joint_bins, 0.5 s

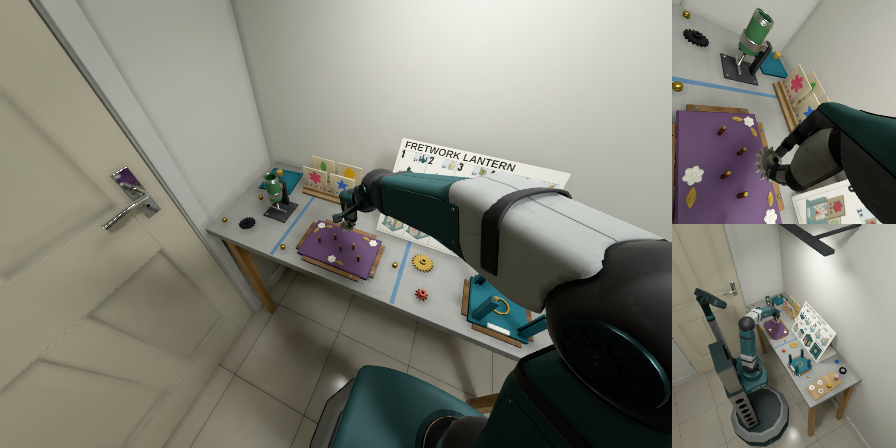R joints -43 8 114 21 -1, 431 362 120, 0 -1 -100, 73 68 -1, 4, tips 15 33 124, 16 60 126, 7 44 63. Torso joints 473. Base. Head 25 49. Camera 11 206 622, 59 28 -75, 42 -91 0

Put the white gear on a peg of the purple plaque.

105 150 104 129 129 0 129 128 128 128 128 128 128 129 128 128 128 128 128 128 128
